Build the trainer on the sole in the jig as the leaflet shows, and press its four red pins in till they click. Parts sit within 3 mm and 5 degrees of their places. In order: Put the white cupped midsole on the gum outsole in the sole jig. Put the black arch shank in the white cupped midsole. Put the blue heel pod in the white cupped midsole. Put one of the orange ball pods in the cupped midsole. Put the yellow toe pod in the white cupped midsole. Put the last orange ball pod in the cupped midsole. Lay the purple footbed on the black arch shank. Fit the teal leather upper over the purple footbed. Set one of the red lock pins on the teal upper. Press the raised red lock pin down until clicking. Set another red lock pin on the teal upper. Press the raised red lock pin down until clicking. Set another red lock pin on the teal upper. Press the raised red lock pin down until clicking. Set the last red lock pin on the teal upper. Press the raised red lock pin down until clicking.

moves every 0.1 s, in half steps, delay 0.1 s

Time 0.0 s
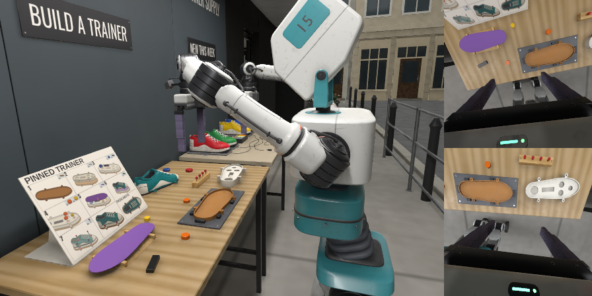C513 R529560581500600500537500593128e603506589 L475557494500600500537500593128e495505423

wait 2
R501498503499502502500
R503496508499504502500
R506494512498508504500
R507492517497510505500e521502501
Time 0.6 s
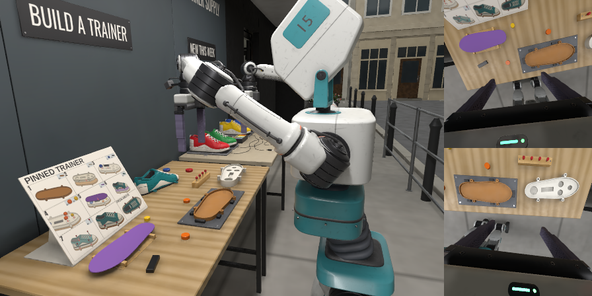C513 R530560582499600499540501592128e603507589 L475557494500600500537500593128e495505423

R510490520497512507500e527502500
R511490523494514508500e530508503
R511490528493516510500e533512505
R514488531492520512500e538514505
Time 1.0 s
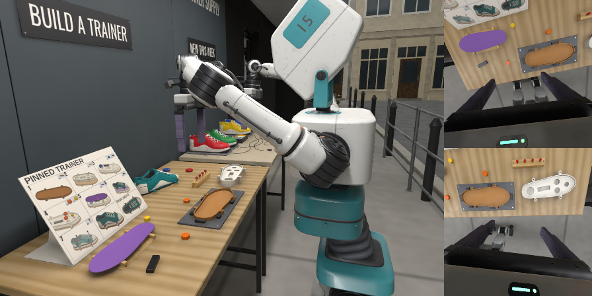C513 R532557588491600495550509586128e611509590 L475557494500600500537500593128e495505423

R517488530489522513500e540518504
R518488533489522515500e542522505
R517490535486522515500e544526505
R516494532485522517500e541530506
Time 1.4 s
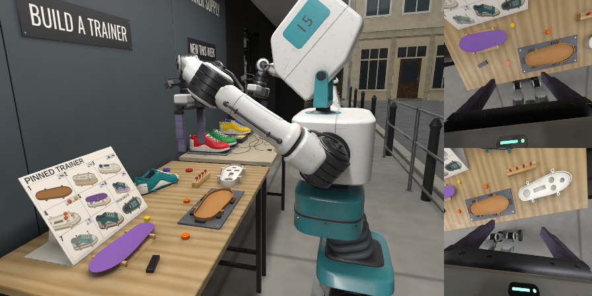C513 R536555595479597488562523575128e621514591 L475557494500600500537500593128e495505423

R514496531483522516500e541536506
R512498530481524517500e536542508
R508500526478522518500e531546508
R503504521475520519500e526554510
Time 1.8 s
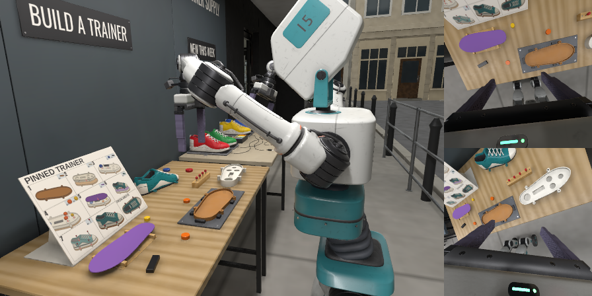C513 R539554601462590479569543558128e629523593 L475557494500600500537500593128e495505423

R498506519475518519500e522554510
R490508515473516518500e513554511
R480508508472512517500e500558513
R473508500472510517500e493558514
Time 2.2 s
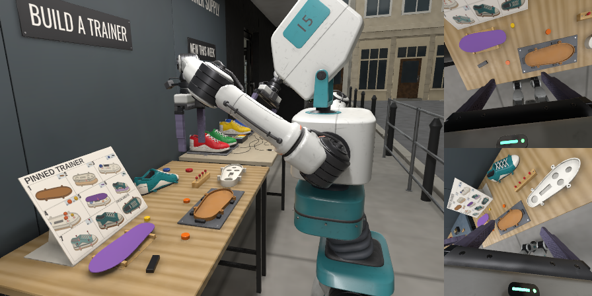C513 R536555605446577466567563538128e632537596 L475557494500600500537500593128e495505423

R465506494473508516500e487556514
R460504490472506511500e475552515
R457508484474502508500e468550511
R455510478479500503500e463540513 Le500498500
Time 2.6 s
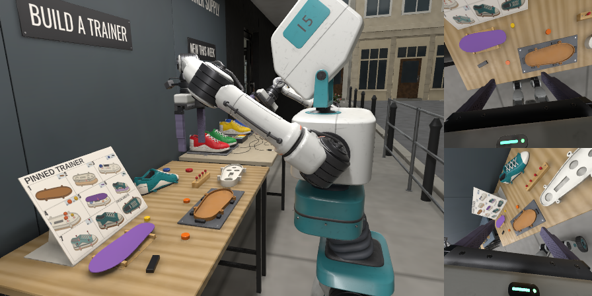C513 R528557602438563454562576520128e627549599 L475557494500600500537500593128e495505423

R458516476482500496500e460528514
R462522473485500489500e456520512
R469532476489502481500e457512511
R478538481494502475500e460502510
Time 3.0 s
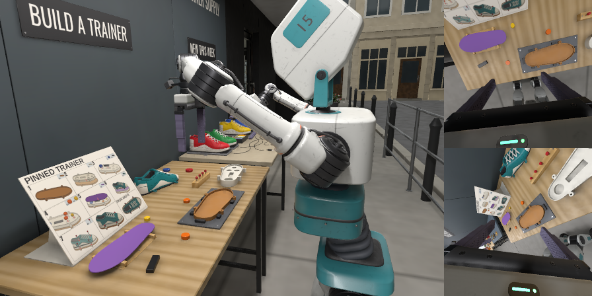C513 R519562597443562447568572511128e617554601 L475557494500600500537500593128e495505423

R485538484501504470500e459498507
R492538489505506467500e462492506
R496536494507506468500e464484505
R500530500511508468500e468478502 Le500498500
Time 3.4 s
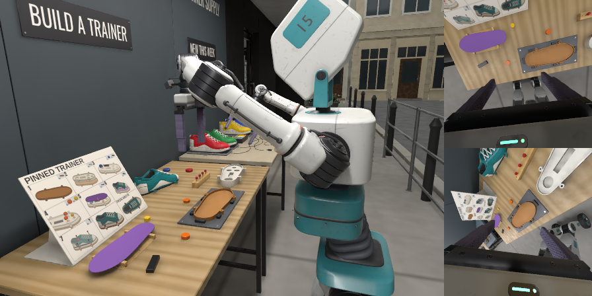C513 R517571594458576450584553510128e609552603 L475557494500600500537500593128e495505423

R503526504513510468500e469476501 Le502500501
R505520509515510469500e470476499
R507512512517512473500e474472499
R508506515518512476500e477468498
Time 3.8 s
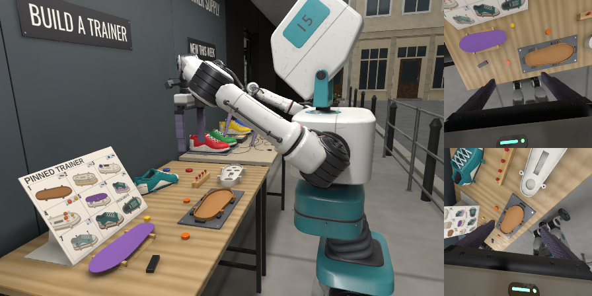C513 R518575596474589462595531507128e602546603 L475557494500600500537500593128e495505423

R510502520518514476500e478466496
R511498523519516478500e482468496
R515494525520516481500e487470496
R515492525519514483500e489472495
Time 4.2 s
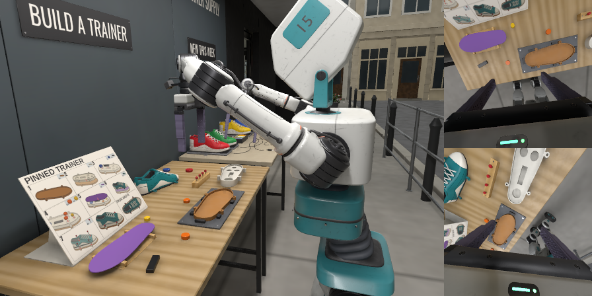C513 R521575601486597479599514499128e598539602 L475557494500600500537500593128e495505423

R515490525518514486500e494472495
R514488522515514487500e494474495
R514486522514512489500e494478495
R513488519513512491500e495480496
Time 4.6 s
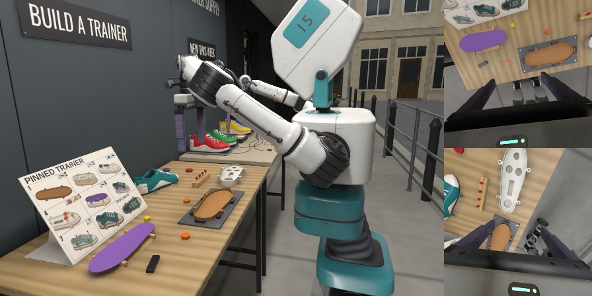C513 R524572606495600492599504489128e596533601 L475557494500600500537500593128e495505423

R512488517512510493500e497484496
R509490513510508494500e500486496
R506494510506506496500
R504494506504502497500
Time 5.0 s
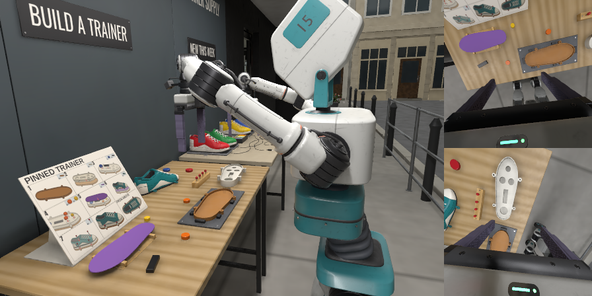C513 R526570609499600499598501483128e596530600 L475557494500600500537500593128e495505423

hold
hold
hold
R492514512500502500500 L493512488500486500460
R483530527 L484524473500470500460
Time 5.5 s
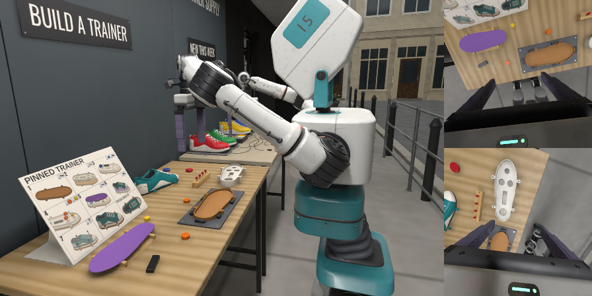C513 R526570610500600500598500483128e595530600 L475557493500600500536500593128e495505422

R470546539 L477538456500456500460
R464558547 L473548445500444500500
R463566549 L469554441500438500460
R465572550 L468556438500436500460
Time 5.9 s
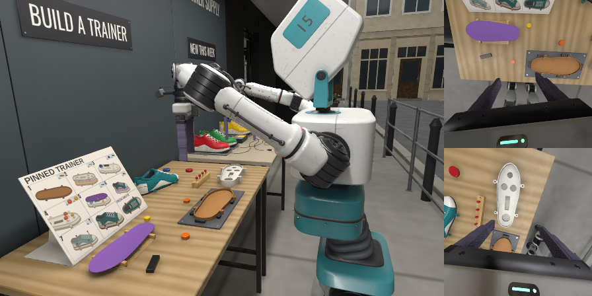C513 R520581619501600499598499482128e588533600 L469566483500600500499500600088e493508410

R468578549 L468558438500436500460
R469580543 L468560438500436500460e499514451
R473584538 L468564438500436500460e500514453
R478588532 L469564439500436500477e499520455
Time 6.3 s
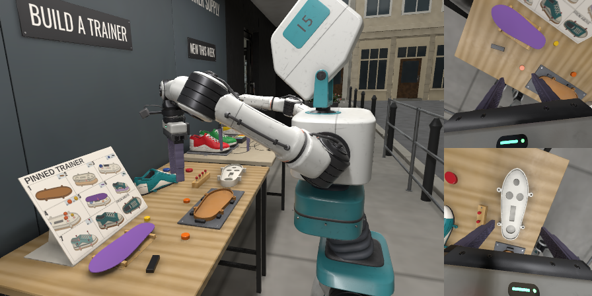C513 R513598629501600499598499482128e579539598 L462580469500600500451500587054e492512399

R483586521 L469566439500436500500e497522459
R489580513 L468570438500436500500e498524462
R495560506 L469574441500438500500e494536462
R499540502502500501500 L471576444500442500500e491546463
